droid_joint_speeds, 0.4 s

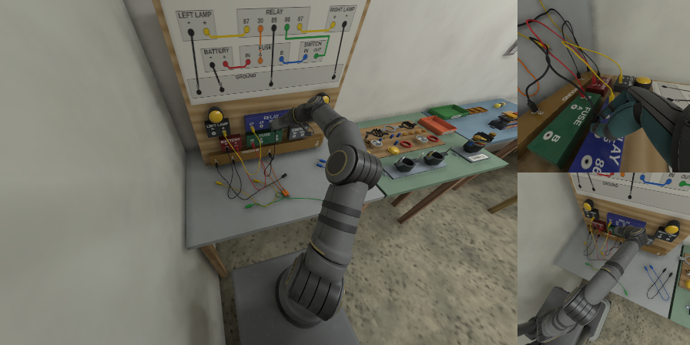R joints 44 44 36 64 31 59 -139, 640 -97 220, 69 0 -72, 0 100 0, 3, tips 14 25 104, 14 45 106, 5 37 54. Torso joints 518. Base. Head -15 48. Camera 16 138 669, 65 -17 -74, -26 -97 0

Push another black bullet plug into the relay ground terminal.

[-0.08, 0.07, -0.03, -0.13, -0.04, 0.02, 0.05, 1.00, 0.000, 0.000, 0.000, 0.000, 0.000, 0.000, 0.000, 0.000, 0.000, 0.000, 0.000, 0.000, 0.000, 0.00, 0.00]
